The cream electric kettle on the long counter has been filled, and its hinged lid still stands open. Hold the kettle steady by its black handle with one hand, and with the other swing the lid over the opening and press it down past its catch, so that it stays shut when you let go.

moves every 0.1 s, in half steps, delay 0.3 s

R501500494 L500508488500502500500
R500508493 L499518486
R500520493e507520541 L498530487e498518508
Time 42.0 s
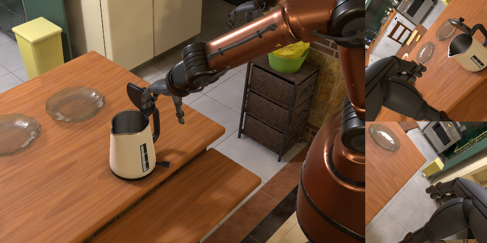C542 R549682565499600501427498568080t513490603i518589604m503590605r489590602e623598504 L492677460498600503575503433080t513510603i518411604m503411605r489410602e572595415

R500536493e508538539 L499544490e500534507
R500548493e505548540 L499556490e499544506
R499554495e501548542 L499560490e494542506
R501550494e504546541 L500556488e496540507
R500544493e507544541 L498550487e500538507
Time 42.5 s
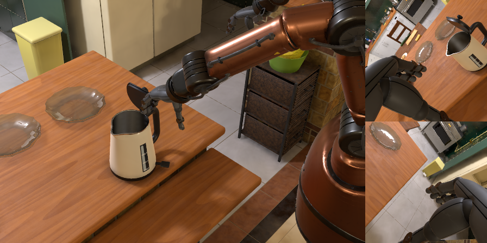C542 R549687564499600501427499568080t513490603i518589604m503590605r489590602e622602504 L492683459499600502574502433080t513510603i518411604m503411605r489410602e572599415

R500540493e508544539 L499548490e500538507
R500538496e509542540 L499546490e501538505
R499526495e513538537 L499534490e507536504
R500512493e513522537
Re509506537
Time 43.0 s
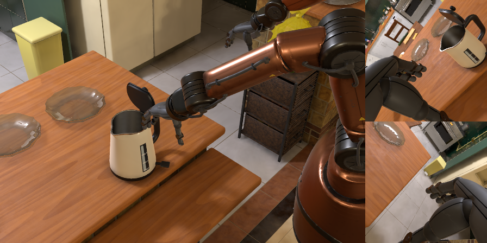C542 R549700564499600500427499568080t513490603i518589604m503590605r489590602e622613505 L492695459499600502574502432080t513510603i518411604m503411605r489410602e571611415

L500508488
hold
hold
R490514494497502505500t500507501i500492501m500492500r500492500 L498510503497502501500t500493501i500508501m500508500r500508500
R478528494490504513500t500512501i500488501m500488500r500488500 L499508518491502504500t500489501i500512501m500512500r500512500
